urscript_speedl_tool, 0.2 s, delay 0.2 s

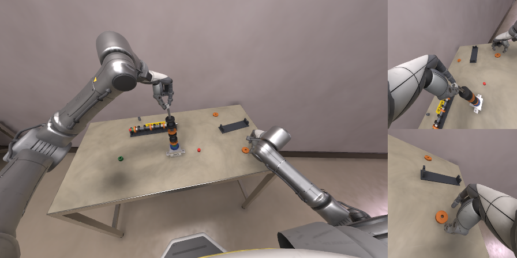R 304 594 448, -8 100 3, 27 -1 96, 32, tips 13 18 134, 16 84 136, 7 47 80, -11 44 71. L -106 316 443, 7 100 -5, -55 0 -84, 4, tips 16 -36 135, 17 -63 135, 7 -49 68, -11 -47 60. Base. Camera 1403, 0 72 70, 100 0 0

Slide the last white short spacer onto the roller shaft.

speedl(in_tool([0.000, 0.000, 0.000, 0.00, 0.00, 0.00]), a=5) # right
rq_move(178) # right
set_thumb([0.000, 0.000, 0.000]) # right
set_index([0.000, 0.000, 0.000]) # right
set_middle([0.000, 0.000, 0.000]) # right
set_ring([0.000, 0.000, 0.000]) # right
speedl(in_tool([-0.002, 0.000, 0.032, 0.00, 0.00, 0.00]), a=5) # left
rq_move(255) # left
set_thumb([0.000, 0.000, 0.000]) # left
set_index([0.000, 0.000, 0.000]) # left
set_middle([0.000, 0.000, 0.000]) # left
set_ring([0.000, 0.000, 0.000]) # left
set_base([0.000, 0.000, 0.00])
